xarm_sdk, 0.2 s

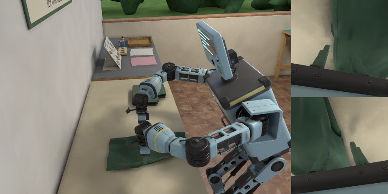R 581 -122 846, 0 17 -99, 0 -99 -17, 52. L 580 130 846, 0 -17 -99, 0 -99 17, 49. Base. Camera 613 1205 1764, -4 -89 -46, -100 6 -3
right.set_servo_cartesian([580.6, -122.0, 846.4, -170.2, 0.0, 0.0])
right.set_gripper_position(399)
left.set_servo_cartesian([579.6, 129.6, 846.3, 170.2, 0.1, -0.2])
left.set_gripper_position(382)
base.move(0.0, 0.0, 0.0)

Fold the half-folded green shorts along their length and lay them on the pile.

right.set_servo_cartesian([581.4, -121.3, 844.4, -170.2, -0.1, 0.0])
left.set_servo_cartesian([580.4, 130.2, 843.3, 170.2, 0.1, -0.2])
left.set_gripper_position(383)
base.move(0.1, 0.0, 0.0)
